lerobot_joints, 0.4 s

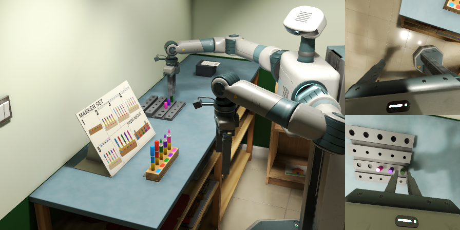R joints 79 72 -80 79 -93 88 -150, 569 -632 869, 0 0 -100, -40 -92 0, 29. L joints 143 74 -123 117 110 -100 41, 445 452 1082, 0 0 -100, 0 -100 0, 128. Torso joints 651. Base. Camera 655 1699 1836, -3 -90 -43, -100 4 0
{"right_j1.pos": 78.6, "right_j2.pos": 72.4, "right_j3.pos": -79.8, "right_j4.pos": 79.3, "right_j5.pos": -93.1, "right_j6.pos": 88.4, "right_j7.pos": -150.0, "right_grip.pos": 23, "left_j1.pos": 143.0, "left_j2.pos": 73.8, "left_j3.pos": -123.3, "left_j4.pos": 116.7, "left_j5.pos": 110.1, "left_j6.pos": -100.1, "left_j7.pos": 40.6, "left_grip.pos": 100, "t1.pos": 650.8, "forward.pos": 0.0, "left.pos": 0.0, "turn_left.pos": 0.0}

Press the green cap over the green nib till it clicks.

{"right_j1.pos": 77.3, "right_j2.pos": 72.2, "right_j3.pos": -80.1, "right_j4.pos": 78.9, "right_j5.pos": -93.2, "right_j6.pos": 86.9, "right_j7.pos": -150.2, "right_grip.pos": 23, "left_j1.pos": 143.0, "left_j2.pos": 73.8, "left_j3.pos": -123.3, "left_j4.pos": 116.7, "left_j5.pos": 110.1, "left_j6.pos": -100.1, "left_j7.pos": 40.6, "left_grip.pos": 100, "t1.pos": 650.8, "forward.pos": 0.0, "left.pos": 0.0, "turn_left.pos": 0.0}
